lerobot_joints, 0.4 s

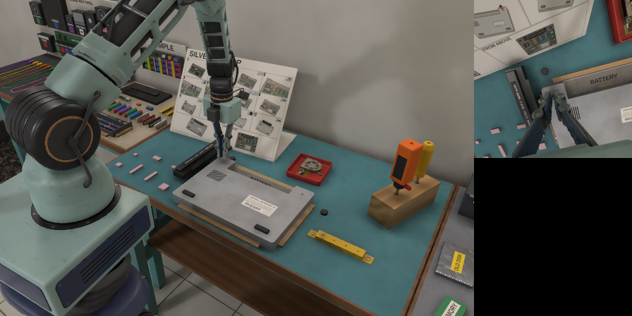R joints 14 54 22 95 -29 37 30, 551 22 63, -1 1 -100, -11 -99 -1, 7. Torso joints 444. Base. Camera -277 -503 709, 72 41 -56, 49 -87 -2
{"j1.pos": 13.8, "j2.pos": 53.9, "j3.pos": 22.0, "j4.pos": 95.5, "j5.pos": -29.5, "j6.pos": 36.9, "j7.pos": 30.4, "grip.pos": 5, "t1.pos": 444.4, "forward.pos": 0.0, "left.pos": 0.0, "turn_left.pos": 0.0}

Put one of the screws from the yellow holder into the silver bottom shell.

{"j1.pos": 13.6, "j2.pos": 54.3, "j3.pos": 21.7, "j4.pos": 95.3, "j5.pos": -29.7, "j6.pos": 36.4, "j7.pos": 30.6, "grip.pos": 0, "t1.pos": 444.4, "forward.pos": 0.0, "left.pos": -0.1, "turn_left.pos": 0.0}
